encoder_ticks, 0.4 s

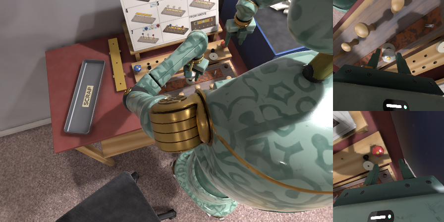R joints 102 21 -129 87 -97 63 -130, 497 -140 91, 1 0 -100, -10 -99 0, 54. L joints 42 22 -59 107 95 -136 -108, 385 89 68, -1 1 -100, 68 73 0, 44. Torso joints 369. Base. Camera -84 284 865, 38 -6 -92, -22 -98 -3
3212,2285,576,3038,942,2760,568,54,2530,2294,1378,3266,3124,506,821,44,369,0,0,2048

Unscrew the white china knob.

3211,2285,576,3037,942,2759,568,54,2516,2286,1394,3267,3119,489,272,44,369,0,0,2048
